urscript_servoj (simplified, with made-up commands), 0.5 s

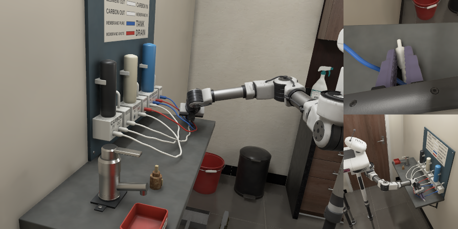R joints 80 98 -103 92 -133 80 100, 722 -486 19, 16 -74 -65, -98 -20 -2, 13. Torso joints 580. Camera 569 839 466, 17 -93 -31, -98 -20 7
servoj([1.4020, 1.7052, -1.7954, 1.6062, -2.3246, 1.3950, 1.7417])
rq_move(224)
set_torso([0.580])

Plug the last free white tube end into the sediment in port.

servoj([1.6608, 1.7828, -1.7444, 1.9061, -2.2728, 1.3255, 1.6834])
rq_move(255)
